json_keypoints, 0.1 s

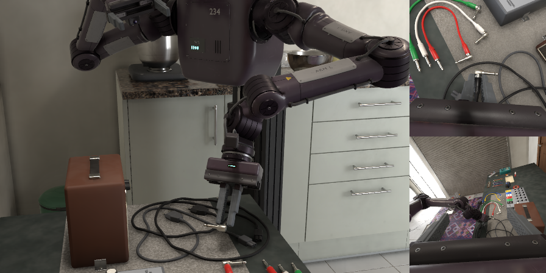R 366 3 451, 31 91 -27, 89 -38 -25, 110. L 470 350 67, 52 20 -83, 37 -93 1, 12. Camera 1161 915 505, -71 -64 -28, -67 74 0
{"right": {"points": [328.4, -106.6, 483.0, 307.6, 27.3, 467.3, 423.6, -21.6, 434.9]}, "left": {"points": [407.9, 325.3, 166.1, 476.3, 334.9, 66.7, 464.4, 364.4, 66.4]}}

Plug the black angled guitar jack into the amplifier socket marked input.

{"right": {"points": [329.1, -107.2, 482.7, 308.4, 26.7, 467.0, 424.4, -22.1, 434.6]}, "left": {"points": [420.5, 314.9, 189.8, 482.2, 332.4, 87.9, 473.5, 350.4, 87.7]}}
